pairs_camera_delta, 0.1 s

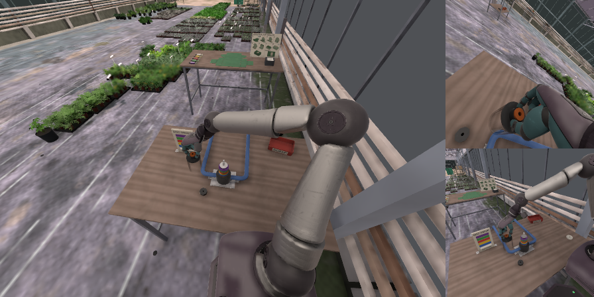R -141 29 702, 0 67 74, -96 -21 20, 13, tips 17 28 124, 17 67 125, 6 45 62, -10 43 56, -22 42 51. Base. Camera 778, 0 -66 -75

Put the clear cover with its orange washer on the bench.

position x=-44 y=+38 z=+41 rotation rx=+0.4 ry=-3.3 rz=-3.1 grip=-13 thumb thumb_x=+3 thumb_y=+20 thumb_z=-6 index index_x=+2 index_y=-19 index_z=-6 middle middle_x=+0 middle_y=-1 middle_z=+1 ring ring_x=+0 ring_y=+0 ring_z=-1 little little_x=+1 little_y=-1 little_z=+1 | base forward=+0 left=+0 turn_left=+0.0
